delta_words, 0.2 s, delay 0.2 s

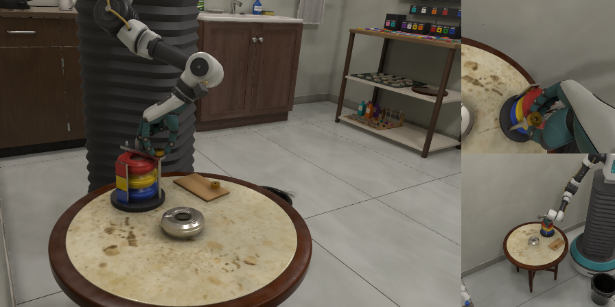R -152 373 915, 0 100 0, -98 0 -20, 22, tips 14 28 124, 25 64 125, 6 66 125, -9 42 57, -22 40 52. Base. Camera 1030, 2 38 93, 100 -6 0

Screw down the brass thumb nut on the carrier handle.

R left 1 ccw 43 open 4t500498500i500504500m500501500r499499502l501500502 B500500500
